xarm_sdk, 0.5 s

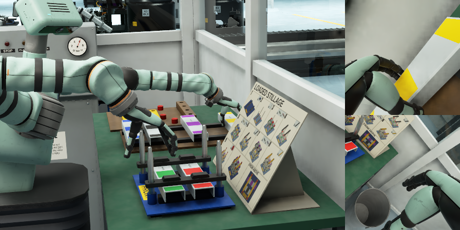R 335 -445 245, -1 0 -100, 100 0 -1, 81, tips 13 -10 103, 18 89 104, 3 90 105. L 760 413 48, 14 14 -98, -99 -1 -14, 63, tips 13 -2 105, 18 -77 105, 3 -77 105. Base. Camera 197 -1641 648, 15 95 -26, 99 -17 -3
right.set_servo_cartesian([334.9, -445.2, 244.7, -179.6, 0.0, 90.1])
right.set_gripper_position(850)
right.move_thumb(12.6, -10.4, 103.3)
right.move_index(17.8, 89.0, 104.3)
right.move_middle(3.4, 89.6, 105.3)
left.set_servo_cartesian([759.7, 412.7, 47.6, -172.0, 7.7, -88.6])
left.set_gripper_position(659)
left.move_thumb(13.0, -1.6, 104.6)
left.move_index(18.2, -76.8, 105.3)
left.move_middle(3.4, -76.6, 105.5)
base.move(0.0, 0.0, 0.0)

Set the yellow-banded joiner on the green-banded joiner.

right.set_servo_cartesian([334.5, -445.2, 244.8, -179.6, -0.1, 90.1])
left.set_servo_cartesian([759.6, 412.6, 47.5, -172.0, 7.8, -88.6])
left.set_gripper_position(415)
left.move_thumb(13.1, -9.1, 104.6)
left.move_index(17.2, -69.4, 105.3)
left.move_middle(3.4, -71.6, 105.5)
base.move(0.0, 0.1, 0.0)
